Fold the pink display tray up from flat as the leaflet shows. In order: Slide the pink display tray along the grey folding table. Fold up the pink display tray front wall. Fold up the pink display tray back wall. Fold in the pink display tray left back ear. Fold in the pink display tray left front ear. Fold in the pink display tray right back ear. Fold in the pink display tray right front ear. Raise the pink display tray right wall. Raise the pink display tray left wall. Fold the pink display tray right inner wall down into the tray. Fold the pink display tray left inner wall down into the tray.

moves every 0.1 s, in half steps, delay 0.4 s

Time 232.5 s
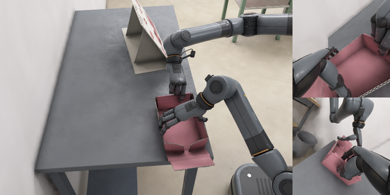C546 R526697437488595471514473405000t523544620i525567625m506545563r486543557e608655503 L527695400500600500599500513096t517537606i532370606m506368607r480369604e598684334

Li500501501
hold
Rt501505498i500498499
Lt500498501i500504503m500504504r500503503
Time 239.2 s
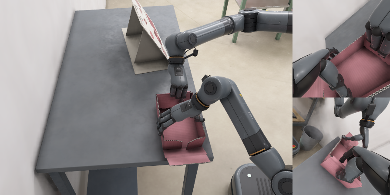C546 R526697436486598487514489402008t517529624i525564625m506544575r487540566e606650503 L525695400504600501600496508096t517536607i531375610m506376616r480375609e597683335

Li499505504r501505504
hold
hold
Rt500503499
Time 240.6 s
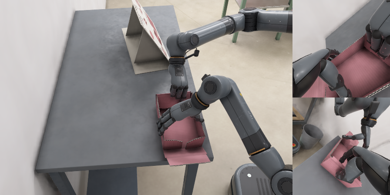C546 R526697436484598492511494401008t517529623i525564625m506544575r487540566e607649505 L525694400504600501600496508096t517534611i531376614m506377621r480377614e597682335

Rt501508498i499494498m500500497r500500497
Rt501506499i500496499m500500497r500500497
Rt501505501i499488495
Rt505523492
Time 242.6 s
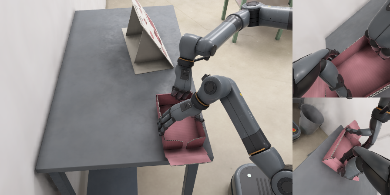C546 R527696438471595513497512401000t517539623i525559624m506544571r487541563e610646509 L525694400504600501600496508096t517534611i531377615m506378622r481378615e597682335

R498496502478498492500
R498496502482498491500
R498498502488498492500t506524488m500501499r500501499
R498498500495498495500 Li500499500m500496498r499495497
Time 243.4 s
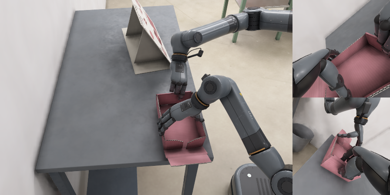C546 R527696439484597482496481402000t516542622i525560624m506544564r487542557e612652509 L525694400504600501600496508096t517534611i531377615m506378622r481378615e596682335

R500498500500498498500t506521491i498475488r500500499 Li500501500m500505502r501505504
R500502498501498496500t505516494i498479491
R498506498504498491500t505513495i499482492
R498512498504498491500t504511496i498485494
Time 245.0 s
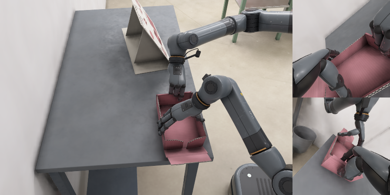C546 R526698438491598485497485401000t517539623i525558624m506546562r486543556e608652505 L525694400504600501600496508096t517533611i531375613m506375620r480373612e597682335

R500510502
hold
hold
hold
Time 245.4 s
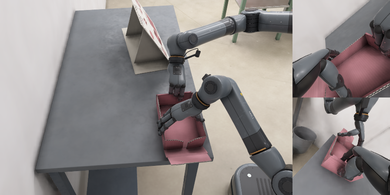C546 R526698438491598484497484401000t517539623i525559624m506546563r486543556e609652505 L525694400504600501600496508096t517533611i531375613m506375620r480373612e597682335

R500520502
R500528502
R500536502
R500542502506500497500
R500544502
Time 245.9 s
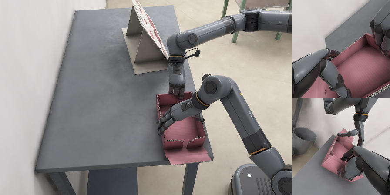C546 R526698438492598484497484401000t517539623i525559624m506545563r486543556e608651506 L525694400504600501600496508096t517533611i531375613m506375620r480373612e597682335

R500546502
R501548504
hold
R501548504
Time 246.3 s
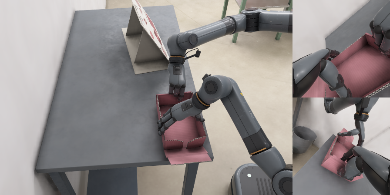C546 R526698438491598485497485401000t517539623i525558624m506546562r486543556e608651505 L525694400504600501600496508096t517533611i531375613m506375620r480373612e597682335

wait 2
R501552504 L494514501
R501554504
R501556504 L492516500
R501558504 L490516500
R501560504505498493500 L490516500
hold
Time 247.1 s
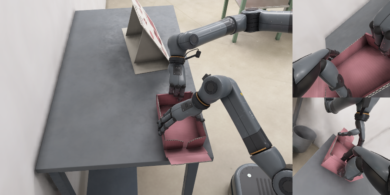C546 R526698438490598485497485401000t517538623i525558624m506546561r486543556e608651505 L525694400504600501600496508096t517533611i531375613m506375620r480373612e596682335

R501560504504500491500
hold
hold
R501550504501500494500 L496510501t500498502i500499500
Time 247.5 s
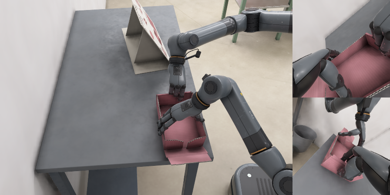C546 R526698438490598486497486401000t517538623i524558624m506546561r486543556e608651505 L525694400504600501600496508096t517533611i531375614m506375620r480373612e596682335

R501540506498500492500 L502506500498500502500t500499501
R501528506497500493500 L506504501499500504500t500501499
R501518504 L506506501499500506500t500502497i500499500m500499499r500498499
R501512504499500496500 L506510501499500506500t500502496i500499499m500498498r500498498
R501508504 L504510501499502504500t500502497i500499499m500498498r500497497
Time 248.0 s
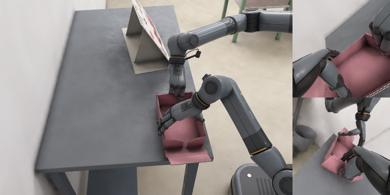C546 R526698438490599486497486401000t517538623i524558624m506546561r486543556e608651505 L525694400504600501600496508096t517533611i531375613m506375620r480373612e596682335

R500506502 L502512502499502504500t500504496i500497497m500497496r500496495
L502512502498500502500i501493491m500493489r499495494
Lt499502498i501493488m500494491r499496493
L500508500i500497492m500498493r500499496
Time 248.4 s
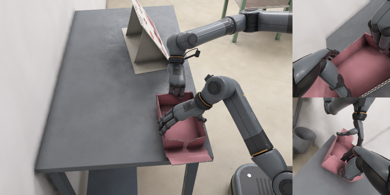C546 R526698438492598484497484401000t516538623i525558624m506545563r486543556e609651505 L527694400501600501600499508096t517535608i531372612m506372618r480372611e598684334

Li500501499m500501498r500501498
Li500503504m500503500r500502500
L498506500500500500500t500501499m500503501
L496510501501500496500m500504501r500501501
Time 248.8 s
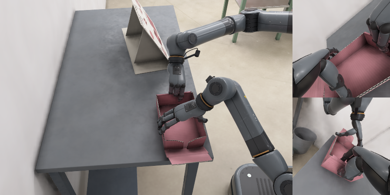C546 R526698438492598484497484401000t516538623i525558624m506545563r486543556e608651505 L527695400499600500600501508096t517537606i532367605m506366609r479367605e599684333

L496514501500500492500i500502502
Li500503502
L500510500500500498500m500503501
L500510500i500504503
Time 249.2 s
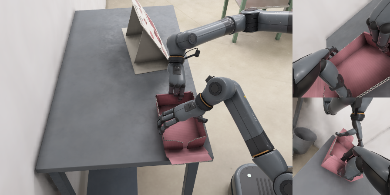C546 R526698438492598484497484401000t516538623i525558624m506545563r486543556e609651505 L527695400500600500600500508096t517537606i532368605m506367607r479369603e598684334

Lt499501499r500501501
Lt500495505i499504504m500504505r500504505
Lt500493507i499504505
Lm500504506r500504505
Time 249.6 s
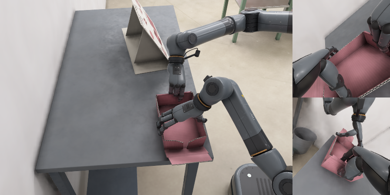C546 R526698438492598484497484401000t516538623i525558624m506545563r486543556e608651505 L527696400504600501600496508096t517537606i532368605m506369607r479369603e598684335

Li499504504m500504505r500504505
Li499504504m500504505
Li499504504m500504505r500504504
Lm500504505r500504504
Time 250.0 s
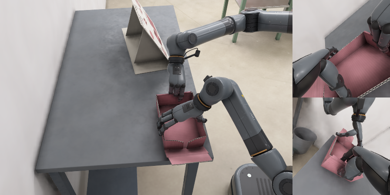C546 R526698438492598484497484401000t516538623i525559624m506545563r486543556e608651505 L527696400504600501600496508096t517536607i532369606m506370609r480370606e598684335

hold
hold
hold
hold
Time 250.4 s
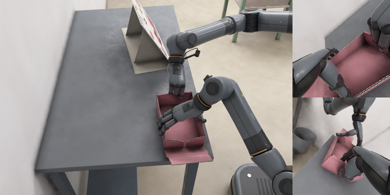C546 R526698438492598484497484401000t516538623i525559624m506545563r486543556e608651505 L527696400504600501600496508096t517534610i532370609m506372614r480372610e598683335

R500518502
R500528502
R500536502504500497500
R500542502
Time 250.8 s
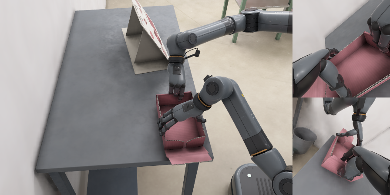C546 R526698438492598484497484401000t516538623i525559624m506545563r486543556e608651505 L527696400504600501600496508096t517534610i532371610m506373617r480372611e598683335

R501548504505500495500
R501550504505500495500
R501552504 Li499505504m500505505r500502502
R501554504 Lr500504503
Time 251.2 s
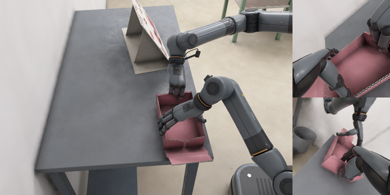C546 R526699438491598485497485401000t516538623i525558624m506546562r486543556e608652505 L527695400504600501600496508096t517533610i532371610m506372617r480372611e598683335

R501554504503500493500 Li499505504m500505505r501505504
Lr501507504
Lm500505504r501507504
Lm500505504r501506503
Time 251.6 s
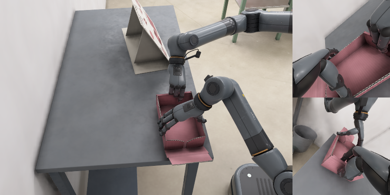C546 R526699438490599486497486401000t516538623i524558624m506546562r486543556e608652505 L527695400504600501600496507096t517533611i532370609m506371618r480371611e598683335

R501550506 Lt500498502i500503502m500500499r500501500
R501542506e500504498 L496514501t500499501i500501501m500500499r500499500
R501532506498500492500 L496508501t500500499i500500499
R501524506497500494500 L498492500t500501498i500500499m500500499r500499500
R501516504497500494500 L500470498500500500500t500502498i500499499m500499499r500499499
R501510504 L500434492501510504500t500503498i500497498m500497498r500498498e482480489
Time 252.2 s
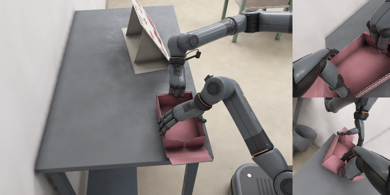C546 R526699438490599487497486401000t516538623i524558624m506546561r486543556e608652505 L527695400503600501600497507096t517533611i532371610m506371619r480372611e598683335

R500506502 L501410482502520508500t500504496i500496496m500498496r500496495e479474478
R500506502500500498500 L501426463505536513500t500502497i501496494m500495490r500498495
L502458449505552517500i500498496m500496490r500497494
L503476442506558519500i500502500m500497493r500497495
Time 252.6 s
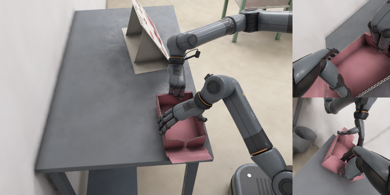C546 R526699438492598485497484401000t516538623i525558624m506546562r486543556e608651505 L527693400504600501600496507096t517535609i532369608m506370617r480370610e597683335

L503480442506558521500i500504503m500502498r500501498
L503482442508558521500t499500500r500503501
L504482446508554519500i500502502m500503501
L502490467505534513500
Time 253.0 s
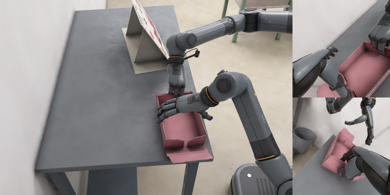C546 R526699438492598484497484401000t516538623i525559624m506545563r486543556e608651505 L527677393495600503598506481096t517537606i532365603m506366609r479367605e598680324

L500498488i500501500
hold
L498502502
hold
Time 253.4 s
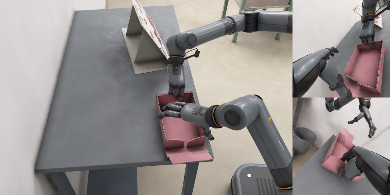C546 R526699438492598484497484401000t516538623i525559624m506545563r486543556e608651505 L528672381483598514578522442096t517537606i532369606m506368607r479368604e609680308

hold
hold
L502500498
hold
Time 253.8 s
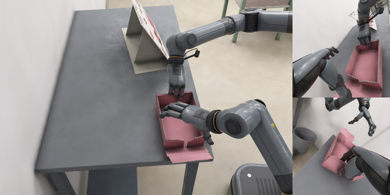C546 R526699438492598484497484401000t516538623i525559624m506545563r486543556e608651505 L528672379481597515575524438096t517537606i532370606m506368607r479369604e610680307

hold
hold
L500502502i500501501m500501500
Lt500496504i499506506m500514506r501507504
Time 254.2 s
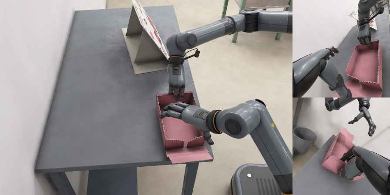C546 R526699438492598484497484401000t516538623i525559624m506545563r486543556e608651505 L528672379481597515575524438096t517537606i532370606m506368607r479369604e610680307

Lt500489509i498512511m500555504r504541511
Lt500481513i498519514m500577481r507578492
Lt500482511i498519512m500564466r506576462
Lm500532465r503545454
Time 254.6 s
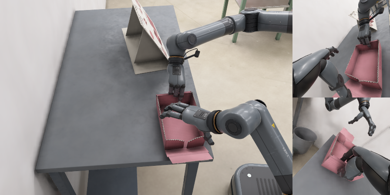C546 R526699438492598484497484401000t516538623i525559624m506545563r486543556e608651505 L528672379481597515575524438096t517537606i532370606m506369607r479369604e611680307

Lt500493503
Lt500497501r500502490
Lr500500497
R502504500t501505499i500496499 L500502492500506500500t500495502i499509502
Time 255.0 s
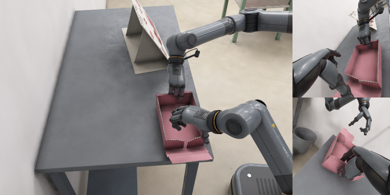C546 R526699438492598484497484401000t516538623i525559624m506545563r486543556e608651505 L528672379481597515575524438086t517520619i530388621m506446593r486447597e611680307

R502496500t500501500i500499500 L504504477502516502500t500489502i499515501
R502484498t500499500i500501500 L505504464504524501500t500486502i499514501
R501468496t500498500i500501500 L506504460505528503500t500488500i499510499
R501452494500506500500t500498500i500502500 L509504462505528503500t500490500i499511500
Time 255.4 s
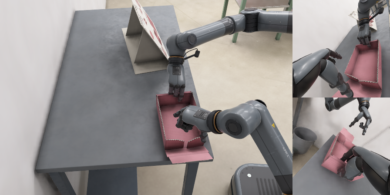C546 R526699438492598484497484401000t516538623i525559624m506545563r486543556e608651505 L528672379481597515575524438071t517513622i529395624m506456575r487460567e611680307

R500432490502516498500t500498500i500502500 L509504462507526503500t500490500i499512500
R499432484503530495500t501490500i501508500m500499504r500499503e508464519 L507504462507526503500t500488500i499512500
R498460478503546493500t501485500i501513500m500500506r500498506e512468520 L507506462505528503500t500490500i499512500
R497488474503556493500t501484500i501513500m500500506r500498508 L507506462504528501500t500492500i500505500
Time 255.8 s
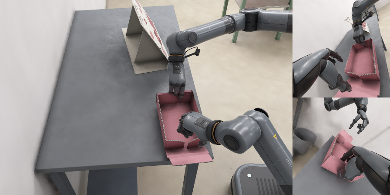C546 R527695438493599484497484401000t516536623i525561625m506545564r486543556e608650506 L529673373483596521564527428048t517499624i527411625m506457575r487460567e615680302

R497502474505558493500i501507500m500500506r500499506 L505506462504526501500t500493500i500505500
R497504474505558493500m500499505r500500504 L505506462505526503500t500492500
R497504472503558493500 L507504462505526503500t500496499i499509498r500500499
R499504472503558493500m500500502r500500502 L506502470504522501500t500499500i500501500r500501500
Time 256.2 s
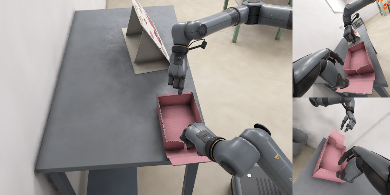C546 R526683435493599488474487404012t516527623i525569625m506544567r487541559e610643509 L531674365485595528547532418028t517486624i526427625m506457575r487460567e618679299

R499506472503558493500 L503502485t500498500i500501500r500501500
R497506474505560493500 Lt500490498i499507498m500500498r500500498
R497506474505560493500 Lt500498500i500499500m500499500r500499500
R495504473505558493500 Lm500500501
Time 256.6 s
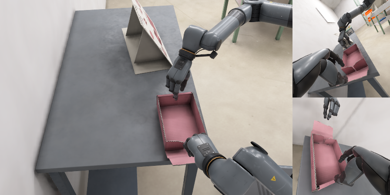C546 R526683429495600494435492424026t517517623i526576625m506544574r487541566e610641510 L533675357489593535528537411016t517477624i525433625m506457575r487460567e619678298

R495506473504558491500 Lm500500501r500500501
R498504478503548493500
R500502490502524498500 Li500499500
R502500498502506500500
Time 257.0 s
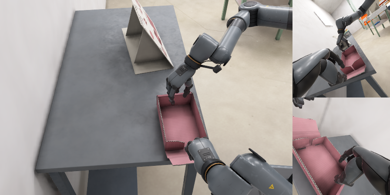C546 R525684423499600498409499460026t517517623i526576625m506544575r487540567e606645505 L533675355491593536524537410008t517472623i525438623m506456574r487460566e618677298

R500500502 L500498502
hold
hold
hold
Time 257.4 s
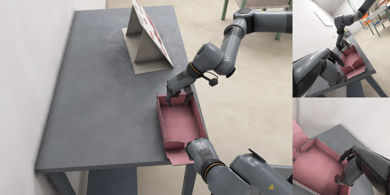C546 R525685419504600500400504491026t517517623i526576625m506544575r487540567e600647497 L533675355491593536524537410014t517475624i525433625m506456575r487460567e618677298

R502500498 L500498500
hold
L502498500
hold
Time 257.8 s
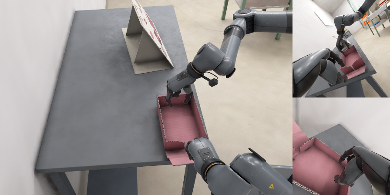C546 R525685419504600500400504491026t517517623i526576625m506544575r487540567e599647497 L533675355491593536524537410015t517475624i525432625m506456575r487460567e618677298

hold
Ri500501500
Rt500495501i501508500m500501504
Rt499478500i502524497m500510521r500501512
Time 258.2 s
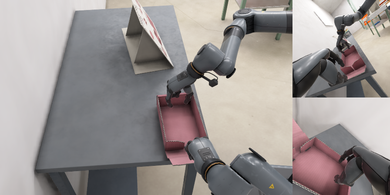C546 R525685419504600500400504491026t517517623i526576625m506544575r487540567e599647497 L533675355491593536524537410015t517475624i525432625m506456575r487460567e618677298

Rt500462495i504541489m500542539r499522539
Rt500456485i504540485m500573530r495565544
Rt501468484m500570510r493583522
Rt501483487i502514490r494561499
Rm500519493
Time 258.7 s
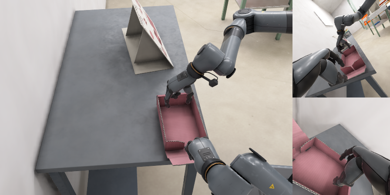C546 R525685419504600500400504491051t516503624i528592624m506549590r487540575e599647497 L533675355491593536524537410015t517475624i525432625m506456575r487460567e618677298

Rm500509496r499512494
hold
Rt500499499
R502502500
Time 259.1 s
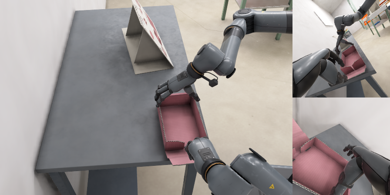C546 R525685419504600500400504491096t517468612i532627608m506625611r480622609e599647497 L533675355491593536524537410015t517475624i525432625m506456575r487460567e618677298

R506520497500498500500
R509540494500496498500
R507544497500496498500
R502534500
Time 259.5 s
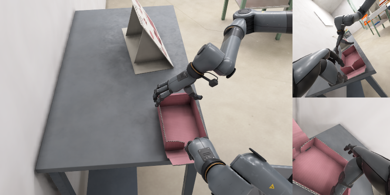C546 R525685419504600500400504491096t517464607i532629606m506631608r480630604e599647497 L533675355491593536524537410015t517475624i525432625m506456575r487460567e618677298

R500526500e502504502
R500518500 L500500500
R500508502
hold
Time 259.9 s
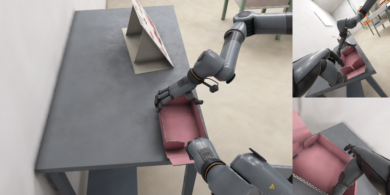C546 R526693418505600500401505489096t517463606i532629606m506631608r480630604e600650497 L533675355491593536524537410015t517475624i525432625m506456575r487460567e618677298

Ri500500501
R500502500
Rt500504505i499496504m500496505r500496505
Rt500507506i499496504
Ri499496504m500496505r500496505
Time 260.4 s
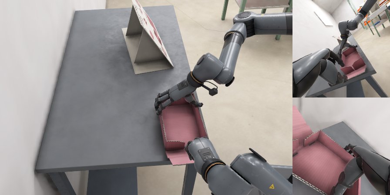C546 R526696418505600500401505489096t517463606i532630606m506631608r480630604e601651497 L533675355491593536524537410015t517475624i525432625m506456575r487460567e618677298

Rt500505504i499496504m500496505r500496505
Ri499496504m500496505
Ri499496504m500496505r500496504
Rm500496505r500496504
hold
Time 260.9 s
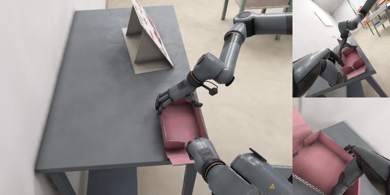C546 R526695418505600500401505489096t517464608i532629608m506629612r480628609e601651497 L533675355491593536524537410015t517475624i525432625m506456575r487460567e618677298

hold
hold
R502512502 L501526473504502501500t500503500i500497500
R502514502 L504552446509504504500
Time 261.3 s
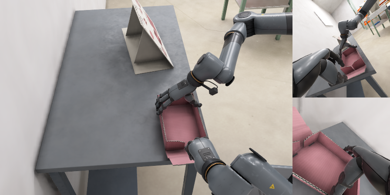C546 R526695418504600500401504489096t517466610i532629610m506628617r480628611e601651497 L533675355491593536524537410015t517475624i525432625m506456575r487460567e618677298

R502516500 L505564442511504504500
L505568450511504502500
R502516502 L501576475508502500500
L496574503504502501500
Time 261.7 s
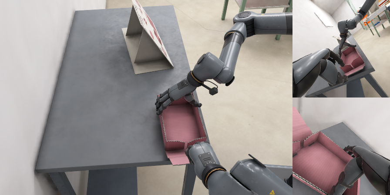C546 R526695418504600500401504489096t517466610i532629610m506627618r480628611e601651497 L533679351490592538523539411017t517477624i526431625m506456575r487460567e619678297

L494538534502500502500
L493490556504500501500
L493460560504500501500
L495450556504500501500
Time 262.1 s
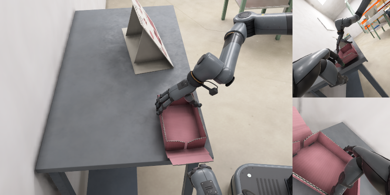C546 R526695418503600500401503489096t517466609i532629610m506627618r480628611e601651497 L534694343489588545520547414019t517478624i526429625m506456575r487460567e626682299

L493454560
L493462567504500501500
L491474569506502501500
R504516501 L492484573506504501500
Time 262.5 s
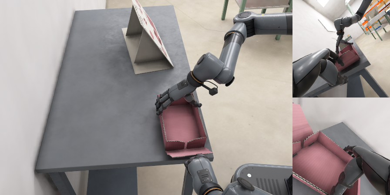C546 R526695418504600500401504489096t517466609i532629610m506627618r480628612e601651497 L533691354488587548519549415019t517478624i526429625m506456575r487460567e625685302

L491500571505502505500
L492512565506500509500i500500501
L496522552506498509500
L497530539503494507500i500498501
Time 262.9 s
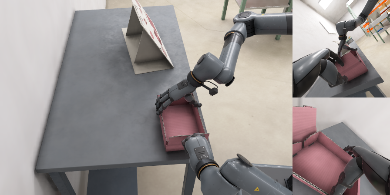C546 R526695418504600500401504489096t517466609i532629610m506627618r480628612e601651497 L532684369489585551518552417019t517478624i526429625m506456575r487460567e620685306

L499532525499494506500i500496501
L499528515497496507500
L499516506497498505500i500496501
Li500497500
